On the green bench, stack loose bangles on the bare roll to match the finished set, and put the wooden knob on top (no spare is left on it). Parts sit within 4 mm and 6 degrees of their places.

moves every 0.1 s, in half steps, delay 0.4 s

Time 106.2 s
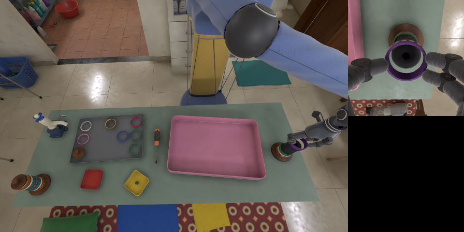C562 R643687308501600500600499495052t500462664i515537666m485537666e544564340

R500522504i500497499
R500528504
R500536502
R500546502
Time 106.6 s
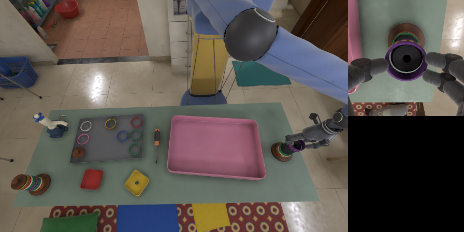C562 R643692308501600500600499495052t500462664i515537666m485537666e544568340

R500550502
R500544502e512530503
R500530502t500503499
Rt500501500i500499500m500499500
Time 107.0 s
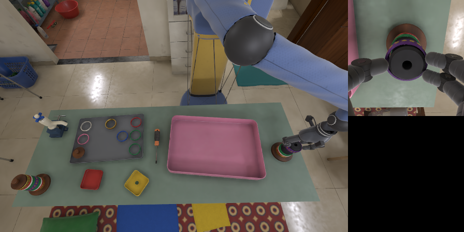C562 R643699308501600500600499495052t500462664i515538666m485537666e545573340

R500498502t500499501i500501501m500501501
Rt500498503i500502504m500502504
Rt500496506i500501504m500501504
R502496502t500495508i500502506m500503506
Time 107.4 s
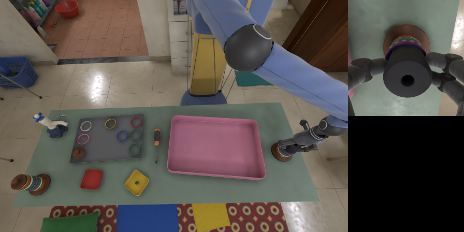C562 R643707308501600500600499495052t500462664i515538666m485537666e547577341

Rt500496506i500505506m500505506
Rt500497503
R500498502t500499501
hold
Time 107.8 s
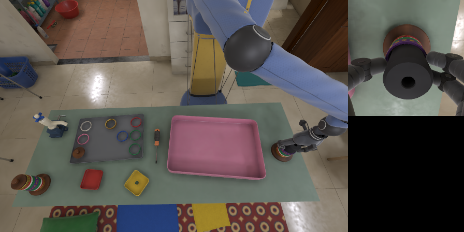C562 R642707308501600500600499495058t500459668i515540669m485539670e547577341

R500490502t500499500
R500478502
R500454502
R500430502
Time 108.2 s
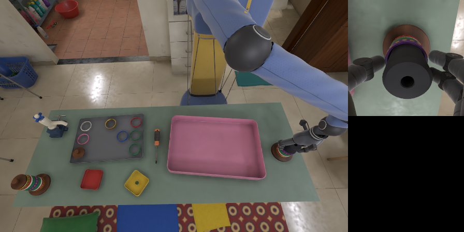C562 R643707308501600500600499495067t500455673i515545675m485544675e547577341

R490412505e482444496
R471406508500502500500
R441422511500506500500t500505493i500495493m500495493
R409454512502510500500t500505492
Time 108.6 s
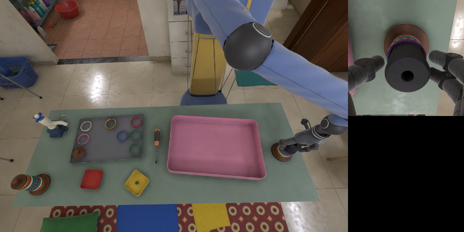C562 R642701308501600500600499495068t500454673i515545675m485544675e545572340

R388482514502512500500t500504493i500495493m500496493e389490486
R382494516502514500500t500503501i500498501m500499501e384492492
R384498518502514500500t500499502i500499498m500500498e388498496
R386500518502514500500t500501500i500499499m500499499e392504501
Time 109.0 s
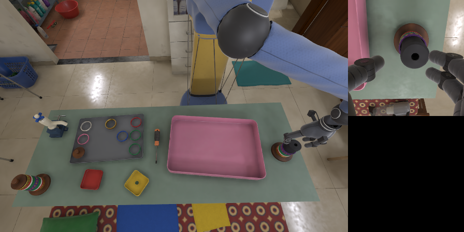C562 R634684309501600499600499493061t500457670i515541671m485541672e530561338

R386496518502514502500t500505500i500494497m500494497e393502505
R386500520502514502500t500500497i500501499m500500498e389500510
R386498516502514500500m500502499e392502515
R386498516502514500500m500503500e394504519
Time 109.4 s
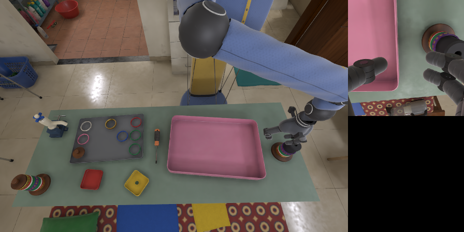C562 R609683312502600499598498483056t500460668i515538668m485538668e505559337

R386500516502516502500e396502523
R388500516500514502500e395500529
R388496516500514500500e395498535
R386496518502514500500
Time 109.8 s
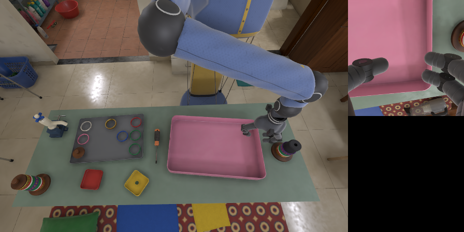C562 R585682315502600499596498473054t500461665i515538666m485538666e481559340

R386496518502514502500
R386498518502514502500e402504546
R388498516500514502500e405500550
R388498516500514500500e401500558
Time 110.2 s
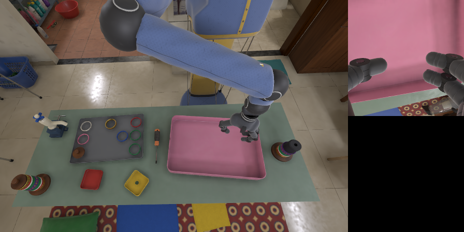C562 R560682319502600498593498463056t500460664i515539666m485538666e458558348

R386498516502514500500e402506562
R386496516502514502500e410504563
R388498516500514502500e414502567
R388498516500514502500e411504573
